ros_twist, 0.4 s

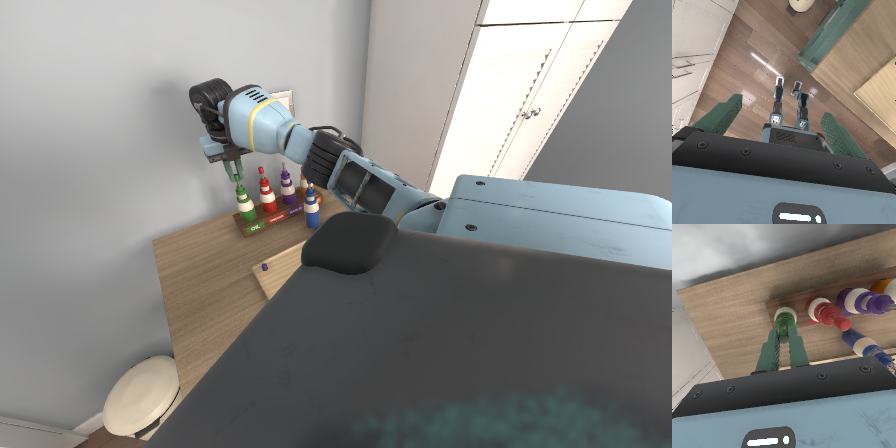R 635 -442 1075, 13 -6 -99, -41 -91 0, 14. L 340 132 1275, 0 0 -100, 0 -100 0, 110. Base. Head -60 42. Camera 91 -72 1421, 37 -64 -67, -87 -50 0

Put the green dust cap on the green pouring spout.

right_twist: {linear: {x: -0.001, y: 0.000, z: -0.015}, angular: {x: 0.00, y: 0.00, z: 0.00}}
right_gripper: {position: 0.000}
left_twist: {linear: {x: 0.000, y: 0.000, z: 0.000}, angular: {x: 0.00, y: 0.00, z: 0.00}}
left_gripper: {position: 0.110}
cmd_vel: {linear: {x: 0.000, y: 0.000}, angular: {z: 0.000}}
head: {pan: 0.00, tilt: 0.00}
